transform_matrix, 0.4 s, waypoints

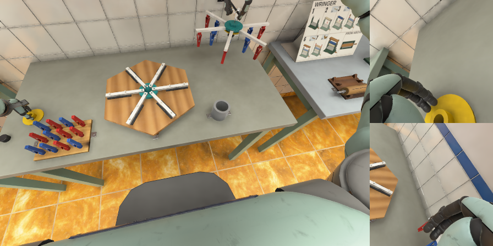R 581 -264 352, 0 0 -100, 82 57 0, 26, tips 13 20 105, 18 59 105, 3 59 105. L 570 580 27, 0 0 -100, -86 -50 0, 42, tips 13 -12 105, 18 -66 106, 3 -67 106. Base. Camera 108 -13 587, 46 -11 -88, -19 -98 2
right matrix: -0.568 0.823 -0.002 0.581 0.823 0.568 0.003 -0.264 0.003 0.000 -1.000 0.352; gripper: 0.026; thumb: 0.013 0.020 0.105; index: 0.018 0.059 0.105; middle: 0.003 0.059 0.105
left matrix: 0.504 -0.864 -0.002 0.570 -0.864 -0.504 -0.001 0.580 0.000 0.003 -1.000 0.027; gripper: 0.042; thumb: 0.013 -0.012 0.105; index: 0.018 -0.066 0.106; middle: 0.003 -0.067 0.106
base: 0.000 0.000 0.000

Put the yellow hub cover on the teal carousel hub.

right matrix: -0.568 0.823 -0.002 0.581 0.823 0.568 0.003 -0.264 0.004 0.000 -1.000 0.352
left matrix: 0.506 -0.862 0.000 0.570 -0.862 -0.506 0.001 0.580 -0.001 -0.001 -1.000 0.017
